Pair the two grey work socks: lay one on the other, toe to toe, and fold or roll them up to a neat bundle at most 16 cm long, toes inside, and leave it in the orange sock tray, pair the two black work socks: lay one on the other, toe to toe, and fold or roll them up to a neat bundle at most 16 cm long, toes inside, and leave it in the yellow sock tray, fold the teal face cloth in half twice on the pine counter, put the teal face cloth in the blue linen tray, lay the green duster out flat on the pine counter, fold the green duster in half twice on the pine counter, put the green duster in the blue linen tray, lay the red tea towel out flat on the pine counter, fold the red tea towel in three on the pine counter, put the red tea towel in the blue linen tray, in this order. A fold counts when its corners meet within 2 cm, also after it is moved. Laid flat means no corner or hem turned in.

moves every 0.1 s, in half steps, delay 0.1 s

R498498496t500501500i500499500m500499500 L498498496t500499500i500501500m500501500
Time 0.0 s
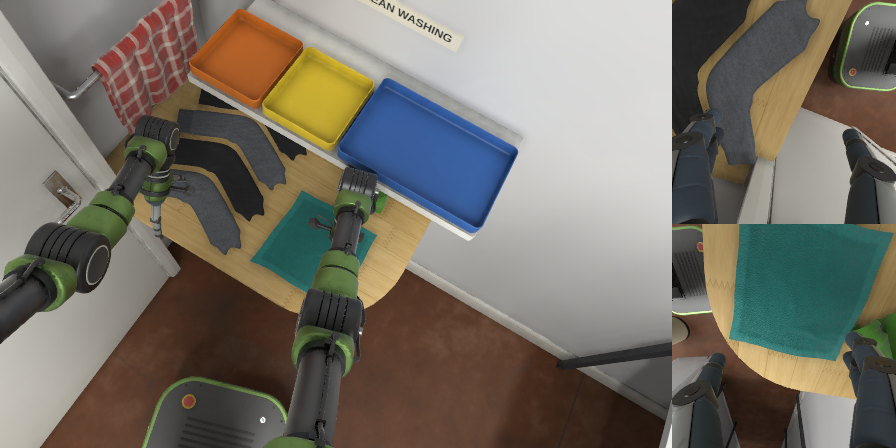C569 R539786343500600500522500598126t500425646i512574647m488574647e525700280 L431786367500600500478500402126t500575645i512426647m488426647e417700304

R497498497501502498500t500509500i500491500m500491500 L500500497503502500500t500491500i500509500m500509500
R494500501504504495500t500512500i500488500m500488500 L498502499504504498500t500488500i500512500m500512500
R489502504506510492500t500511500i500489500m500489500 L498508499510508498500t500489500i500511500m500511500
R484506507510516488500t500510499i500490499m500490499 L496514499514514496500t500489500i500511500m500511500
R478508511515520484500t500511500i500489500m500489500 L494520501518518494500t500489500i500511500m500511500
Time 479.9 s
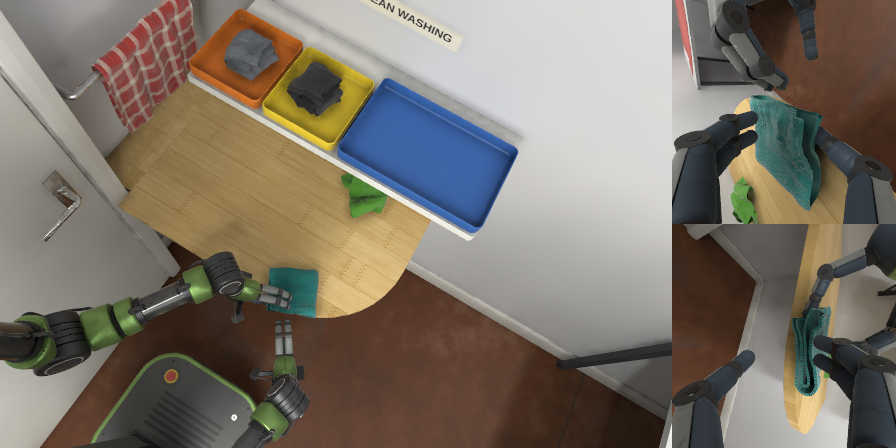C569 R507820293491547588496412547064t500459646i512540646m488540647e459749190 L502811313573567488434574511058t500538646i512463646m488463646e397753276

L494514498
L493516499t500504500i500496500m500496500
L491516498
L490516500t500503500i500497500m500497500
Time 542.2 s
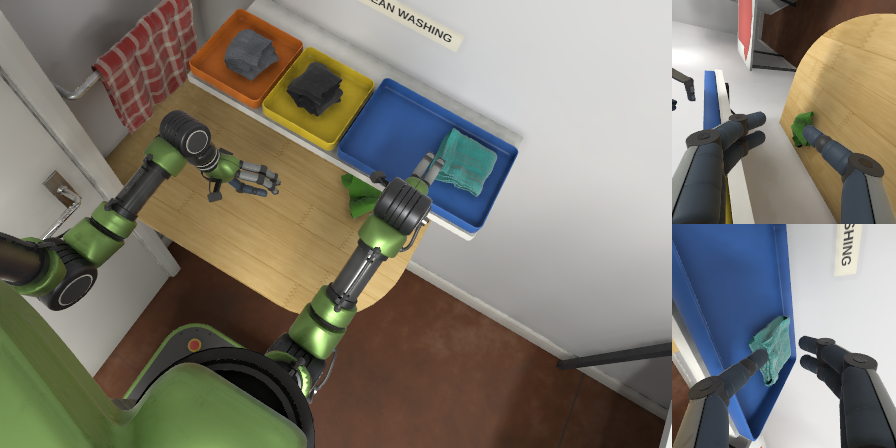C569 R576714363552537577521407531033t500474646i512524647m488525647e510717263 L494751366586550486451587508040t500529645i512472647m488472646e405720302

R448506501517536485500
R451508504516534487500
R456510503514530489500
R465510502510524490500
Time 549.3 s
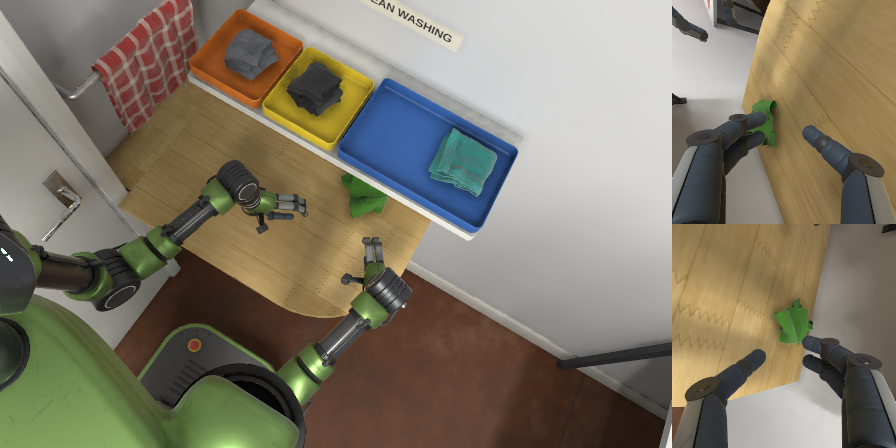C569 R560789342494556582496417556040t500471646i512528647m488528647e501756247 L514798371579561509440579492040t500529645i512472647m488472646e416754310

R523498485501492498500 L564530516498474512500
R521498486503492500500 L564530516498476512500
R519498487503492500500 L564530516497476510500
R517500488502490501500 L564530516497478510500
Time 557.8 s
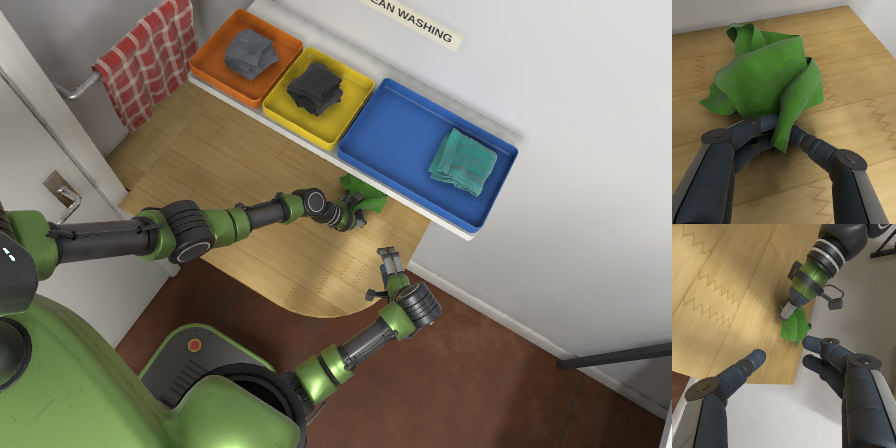C569 R569789337482553583488415552040t500471646i512528647m488528647e508755250 L556817384547572551567508427007t500510642i512487645m488487644e454732329

Lt500495499i500505499m500504499
Lt500494498i500506499m500505499
Lt500493497i500507498m500507498
Lt500493497i500506498m500507498
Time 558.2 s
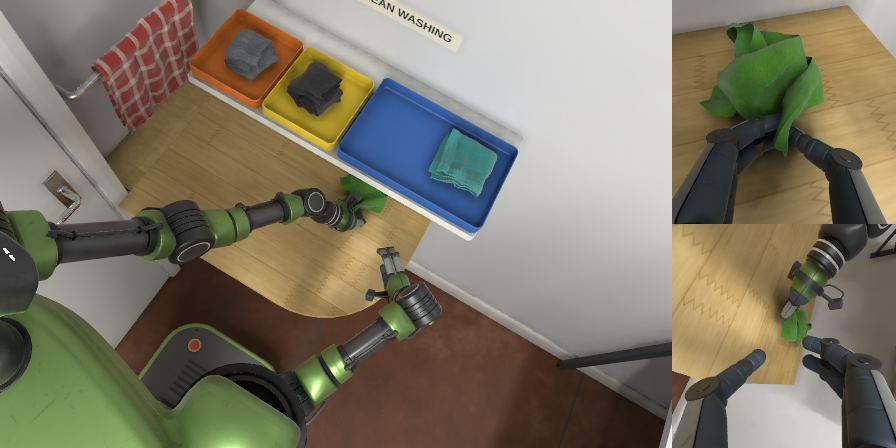C569 R569789337482553583488415552040t500471646i512528647m488528647e508755250 L556817384547572551567508427000t500506641i512492644m488491644e454732329

Li500506498
hold
Lt500494498i500506498m500506498
hold
Lt500493497
Li500507498
Lt500493497m500507498
Li500507497
Lt500492497i500507497
Lm500507497
Li500508497
Lt500491496m500508497
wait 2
R498496496 L489492494501500498500t500493497i500507497m500507497
R499494492 L480486486503500497500t500498500i500503499m500503499
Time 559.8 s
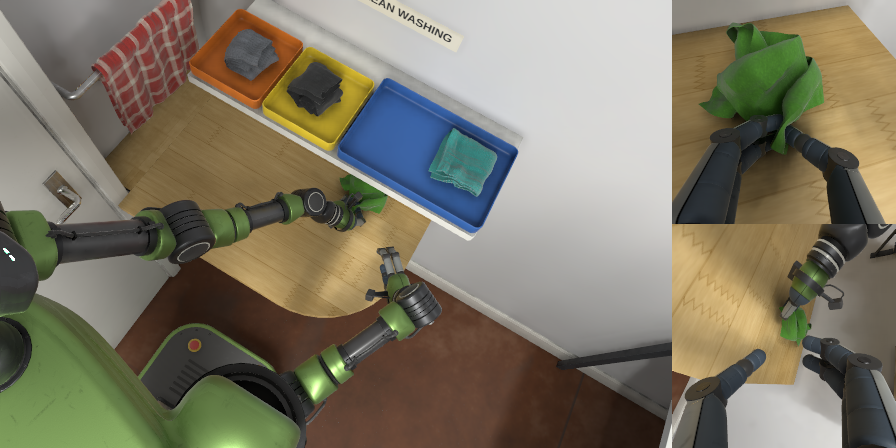C569 R569789337482553583488415552040t500471646i512528647m488528647e508755250 L556817384547572551567508427000t500504642i512493645m488492645e454732329

R500490487503500500500 L466478478503502493500t500499500i500502499m500502499
R498486483 L453470469505502491500i500503499
R498482480504500501500 L441460465507502488500t500498499m500503499
R496480479504500501500 L433452461507502485500t500496498i500505498m500504498
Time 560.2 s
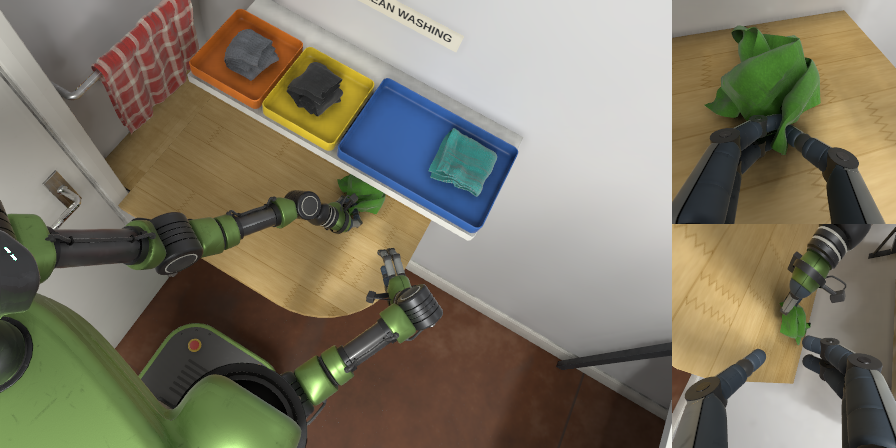C569 R570788336482552583489415551040t500471646i512528647m488528647e507756249 L553815382549570552567507426000t500505643i512492645m488492645e445740324

R495480481505500504500 L431444462507502485500t500495498i500506498m500505498
R494478482505500507500 L431440464507504485500t500493497i500507497m500507497
R489480486504500508500 L432436466507504485500t500492496i500508497m500508497
R484478487504500511500 L433434469507506485500t500490495i500509496m500509496
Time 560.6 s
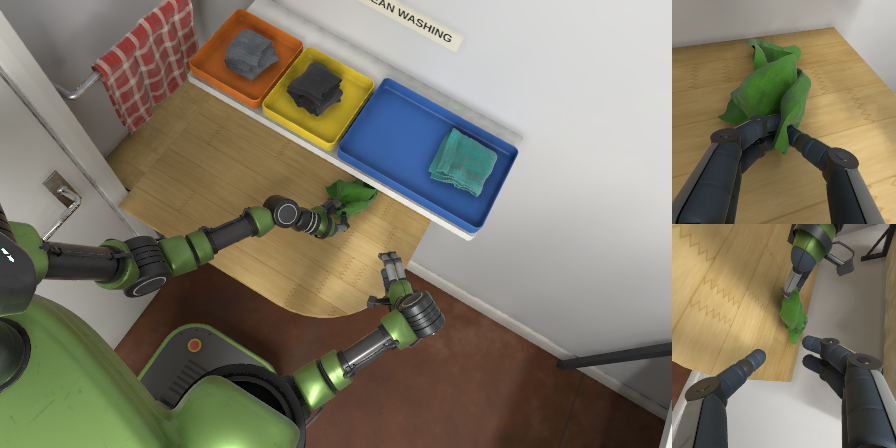C569 R569784332480550585490413549040t500471646i512528647m488528647e506756248 L541806375555564554566505425000t500505643i512493645m488492645e426752312

R481478492504500511500 L433430471507506485500
R478478492503500513500 L433428474507506485500
R477478494503500513500 L436426477507504485500
R475478495503500513500 L440424479507504485500
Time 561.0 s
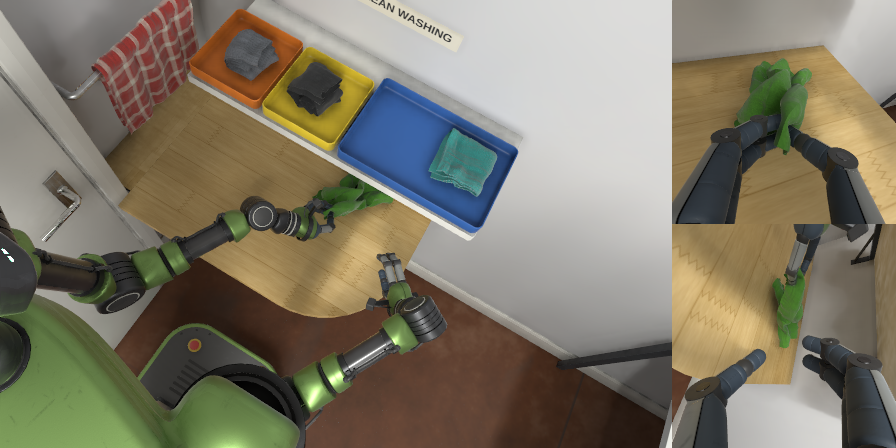C569 R567781331478547585496412547040t500471646i512528647m488528647e506756247 L532795371562557554564503423000t500504643i512493645m488493645e413755305

R476476498503500513500 L445422486507506485500
R474474500504500514500 L451420491506506487500
R474474500504502514500 L457418493507508488500
R472474500505502517500 L460416496506508489500
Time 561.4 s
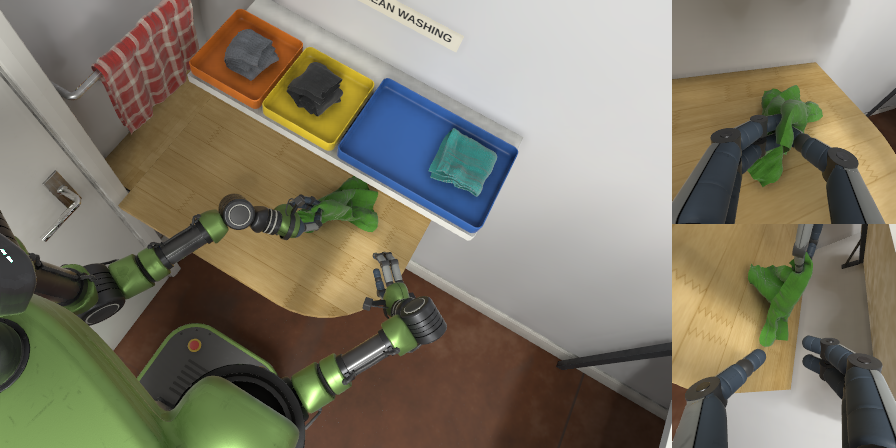C569 R563778331475544586501411546040t500471646i512528647m488528647e505756247 L524784369567551554562501422000t500504643i512493645m488493645e407756301

R470472502505502517500 L463412495506510489500
R468470505505502517500 L464410497506510489500
R467470506505502517500 L466408498508510491500i500509496
R464472507505502517500 L469408500506510492500
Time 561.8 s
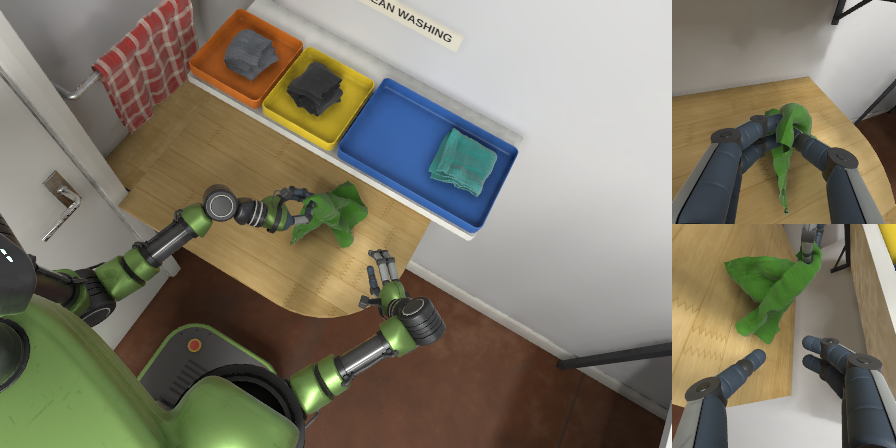C569 R559773331472540588511411544040t500471646i512528647m488528647e504756246 L518769368573545552558499419000t500504643i512493645m488493645e402757298

R462472508505500517500 L470406502506510492500
R462474508505500517500 L472406503505510491500
R462476508505502517500 L472406506505510491500
R464478509505502517500 L472406509506510492500
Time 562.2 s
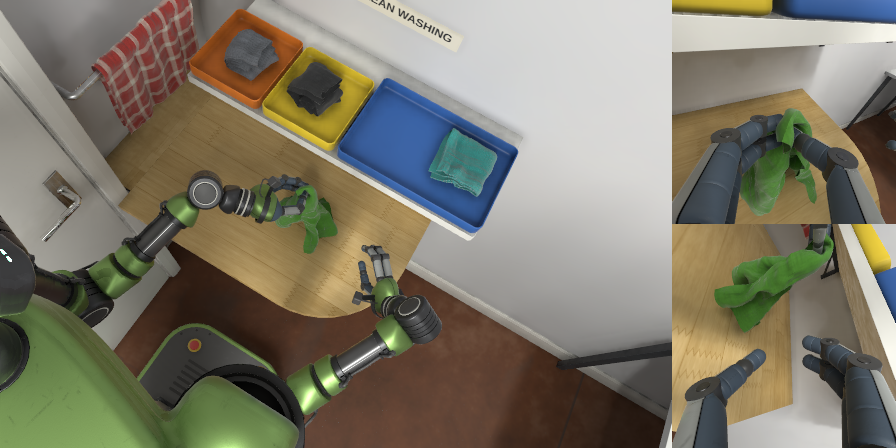C569 R554770333470536588518411542040t500471646i512528647m488528647e503756246 L514757368577541549554500416000t500504643i512493645m488493645e402757298

R461482510503502515500 L474406510506512492500
R463484511503502515500 L476408511505512494500
R463486511501502514500 L477414512502510494500
R468488510503502513500 L478424511503508497500
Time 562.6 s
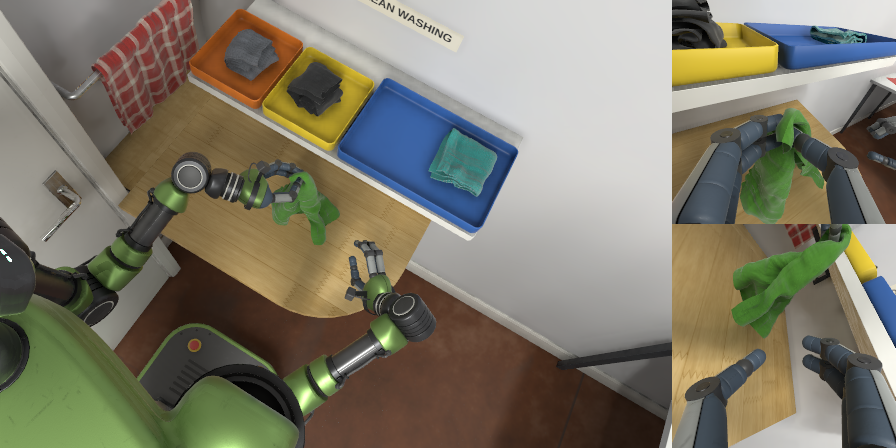C569 R547767335468531590527412540040t500471646i512528647m488528647e501756245 L510740370582536545548500412000t500504643i512493645m488493645e405756302

R472490509502500510500 L481438508503506497500
R479494506502500507500 L486452504503506497500
R486496504 L490470502
hold
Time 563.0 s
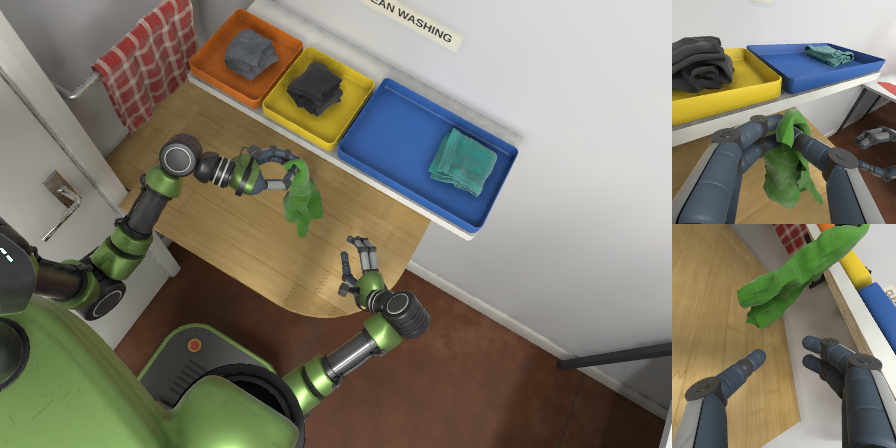C569 R544765336467528590532414539040t500471646i512528647m488528647e500757244 L508732372584535543545500411000t500504643i512493645m488493645e407756305

R496498499 L497494500500500500500
hold
hold
hold
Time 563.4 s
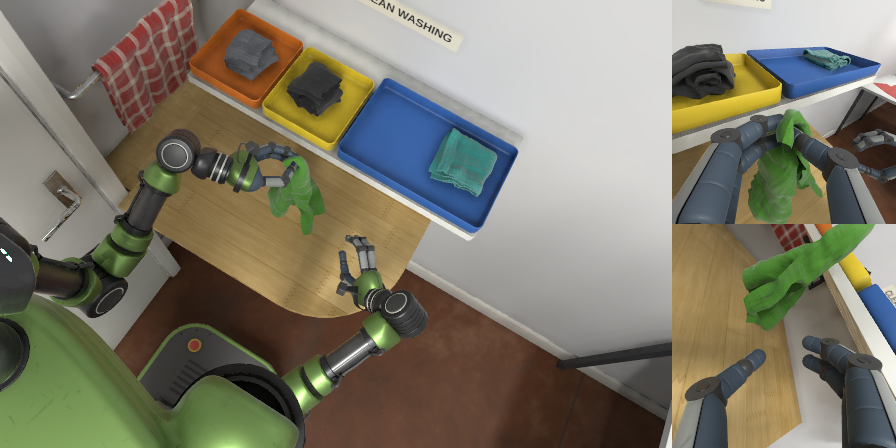C569 R543765336467528590532414539040t500471646i512528647m488528647e500757244 L507730372584534542545500410000t500504643i512493645m488493645e407756306

hold
hold
L500500497
hold
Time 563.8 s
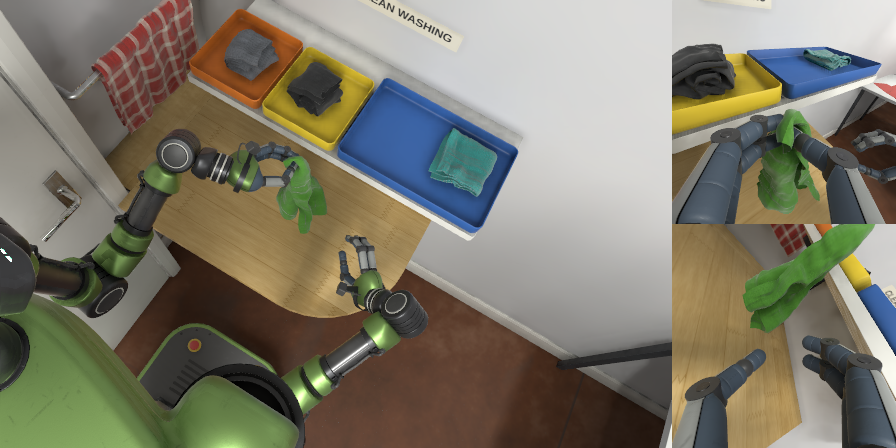C569 R543765336467528590532414539040t500471646i512528647m488528647e500757244 L507730372584534542545500411000t500504643i512493645m488493645e407756306

hold
L498500499
hold
hold
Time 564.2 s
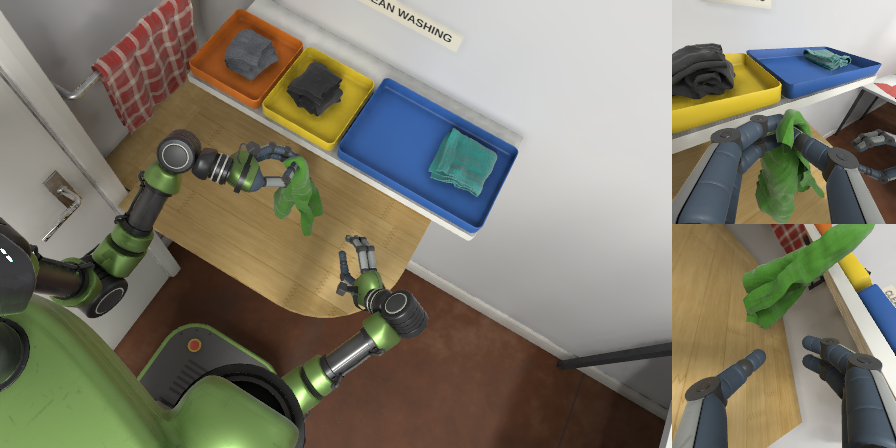C569 R543765336467528590532414539040t500471646i512528647m488528647e500757244 L508730372584534542545500411000t500504643i512493645m488493645e407756306

hold
B493500500
B479500500
B462500501
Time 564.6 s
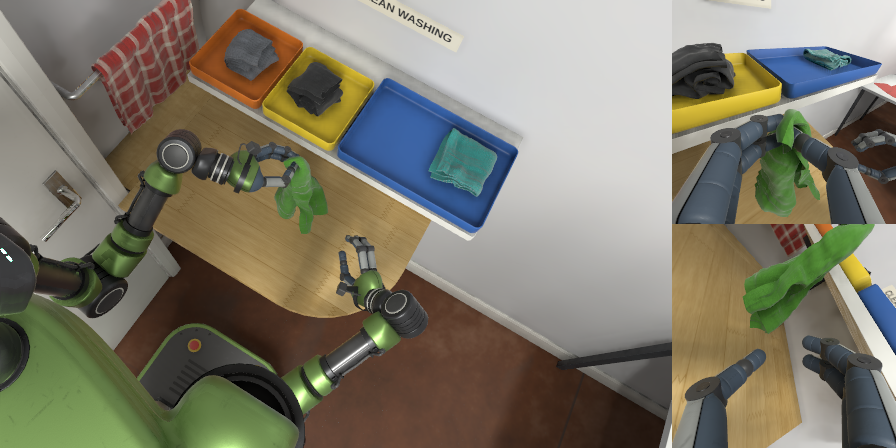C569 R543765336467528590532414539040t500471646i512528647m488528647e499757243 L507730372584534542545500411000t500504643i512493645m488493645e407756305

B451500501
B446500501
B449500501
B460500501
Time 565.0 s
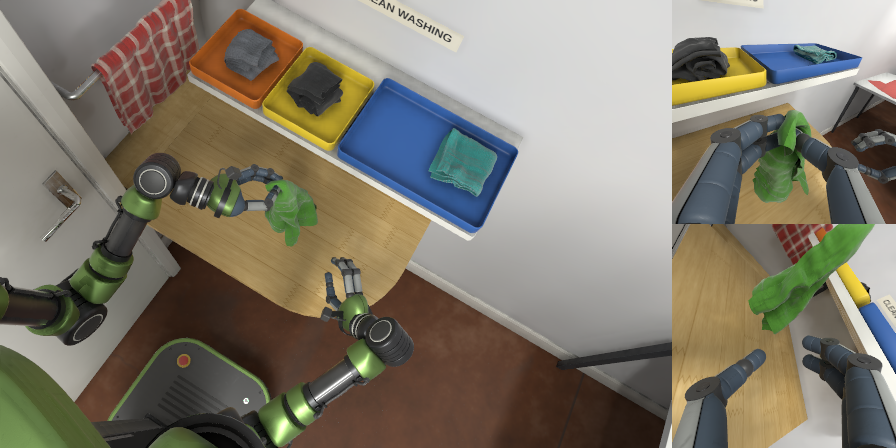C569 R531764316467528590532414539040t500471646i512528647m488528647e487757223 L496729352584534542545501411000t500504643i512493645m488493645e395756284

B477500501
hold
hold
hold
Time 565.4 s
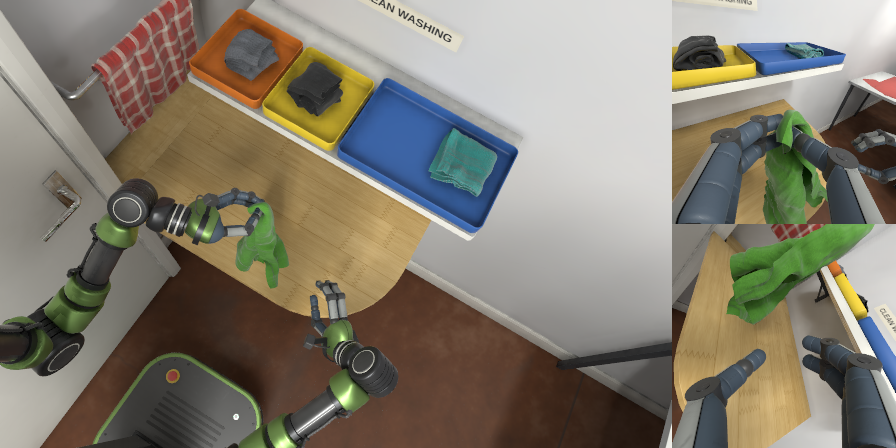C569 R527764309466528590532413539040t500471646i512528647m488528647e485757218 L491729344584534543545501411000t500504643i512493645m488493645e392756279

hold
hold
hold
hold
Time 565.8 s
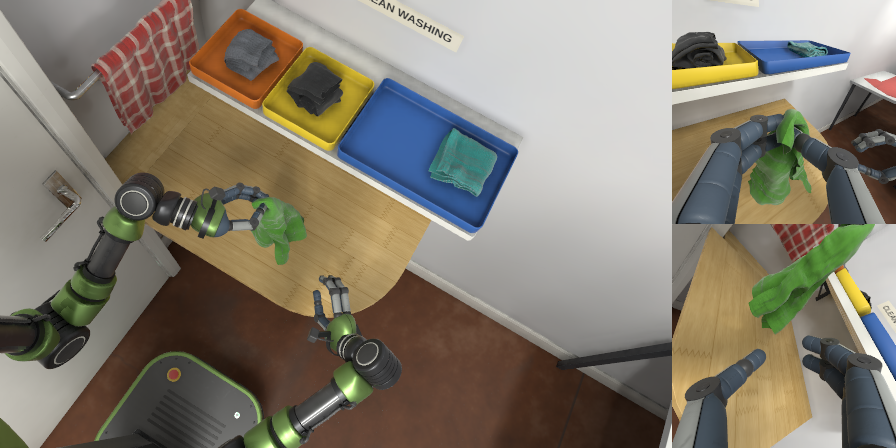C569 R528765311466528590532414539040t500471646i512528647m488528647e485757218 L492730347584534542545500411000t500504643i512493645m488493645e392756279

hold
hold
hold
hold
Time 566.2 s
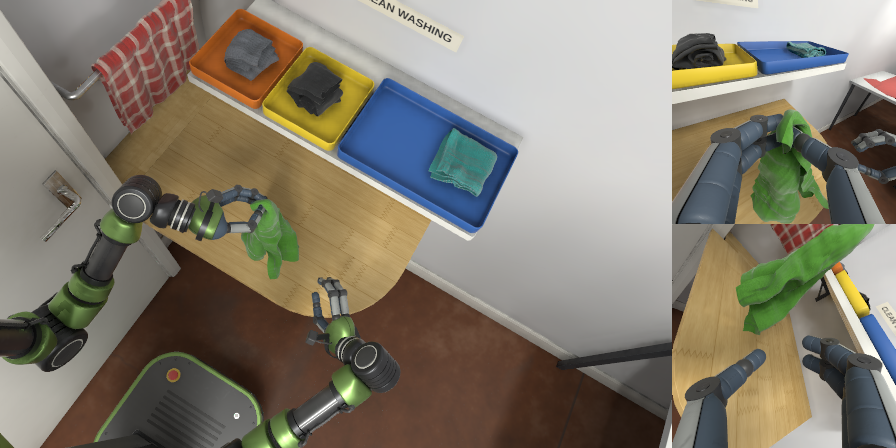C569 R528765311466528590532414539040t500471646i512528647m488528647e485757218 L492730346584534543545500411000t500504643i512493645m488493645e392756279

hold
hold
hold
hold
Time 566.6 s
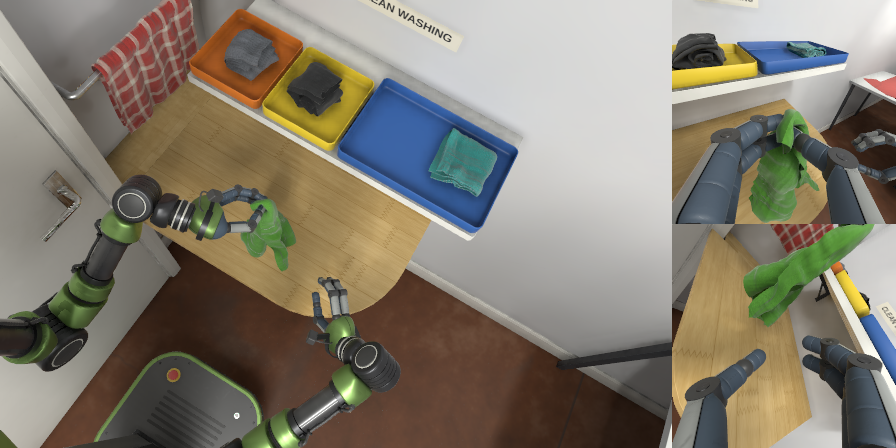C569 R527765310466528590532414539040t500471646i512528647m488528647e485757218 L492730346584534543545500411000t500504643i512493645m488493645e392756279

hold
hold
hold
hold
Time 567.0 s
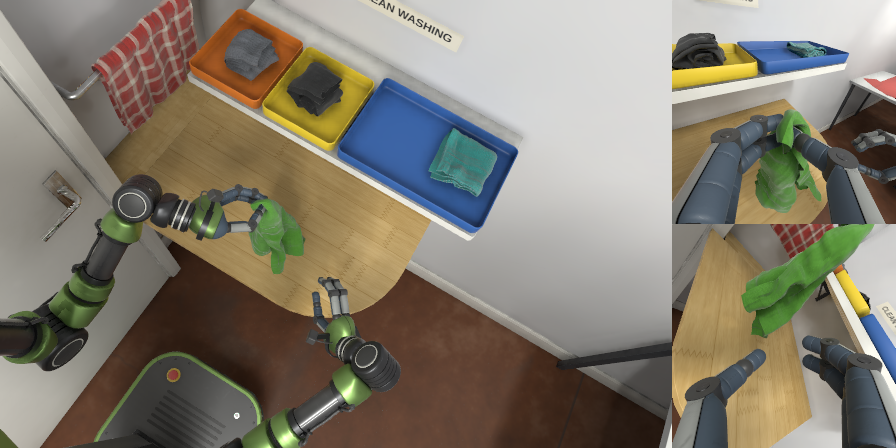C569 R528765311466528590532414539040t500471646i512528647m488528647e485757218 L492730346584534543545500411000t500504643i512493645m488493645e392756279

hold
hold
hold
hold
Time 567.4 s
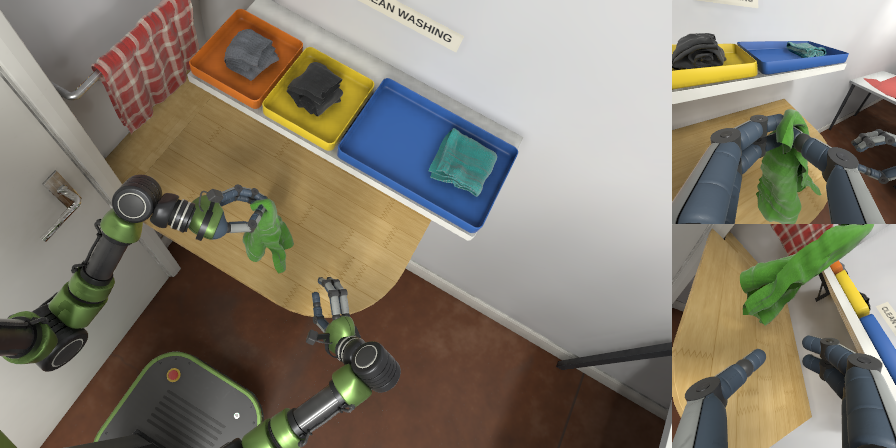C569 R528765311466528590532414539040t500471646i512528647m488528647e485757218 L492730346584534543545500411000t500504643i512493645m488493645e392756279

hold
hold
hold
hold
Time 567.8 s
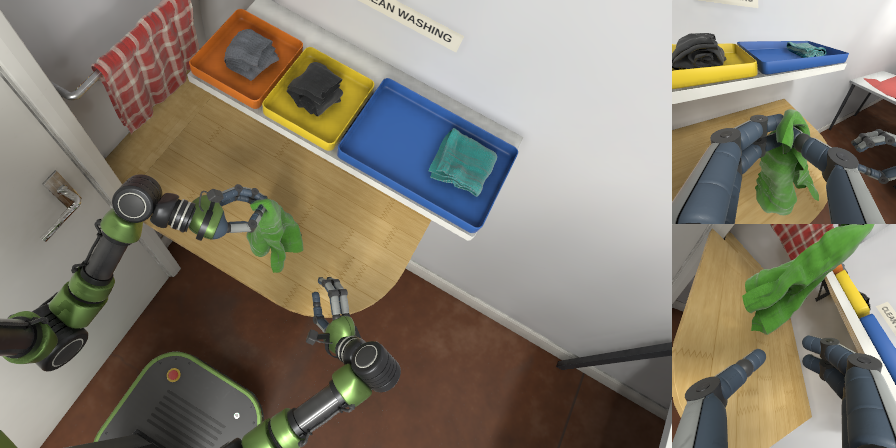C569 R528765311466528590532414539040t500471646i512528647m488528647e485757218 L492730346584534543545500411000t500504643i512493645m488493645e392756279

hold
hold
hold
hold
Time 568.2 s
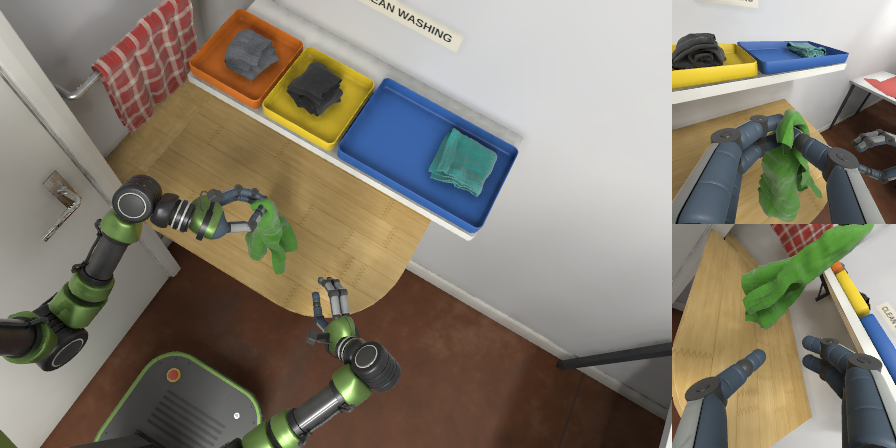C569 R528765311466528590532414539040t500471646i512528647m488528647e485757218 L492730346584534543545500411000t500504643i512493645m488493645e392756279

hold
hold
hold
hold
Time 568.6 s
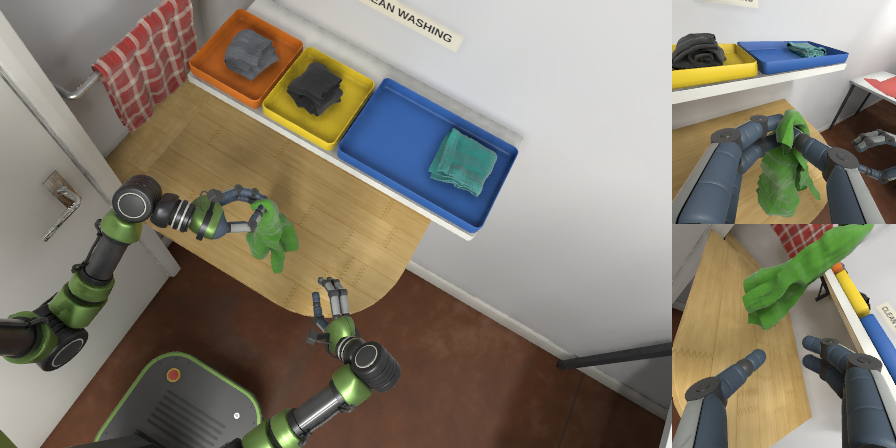C569 R528765311466528590532414539040t500471646i512528647m488528647e485757218 L492730346584534543545500411000t500504643i512493645m488493645e392756279

hold
hold
hold
hold
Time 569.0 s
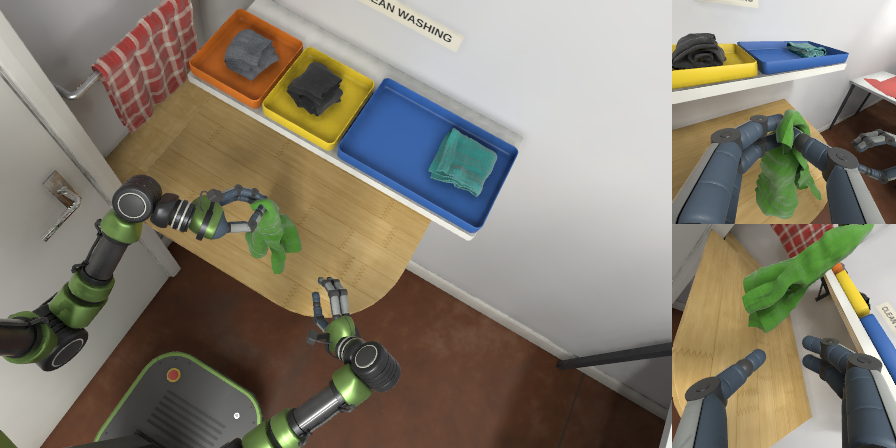C569 R528765311466528590532414539040t500471646i512528647m488528647e485757218 L492730346584534543545500411000t500504643i512493645m488493645e392756279

hold
hold
hold
hold
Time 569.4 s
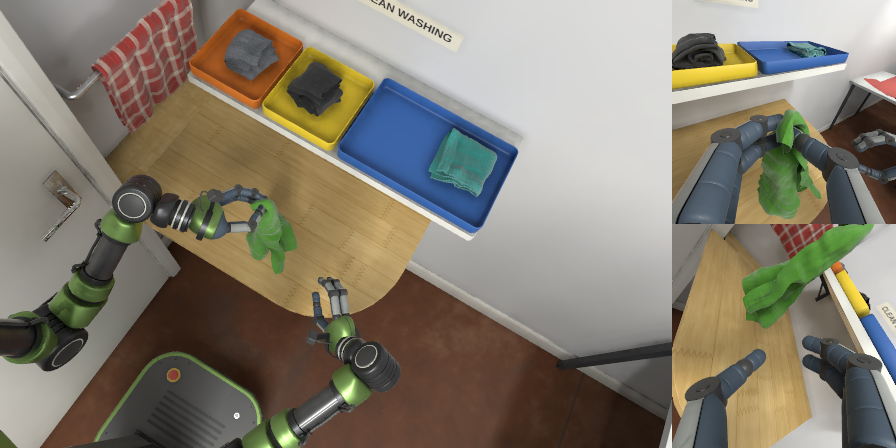C569 R528765311466528590532414539040t500471646i512528647m488528647e485757218 L492730346584534543545500411000t500504643i512493645m488493645e392756279

hold
hold
hold
hold
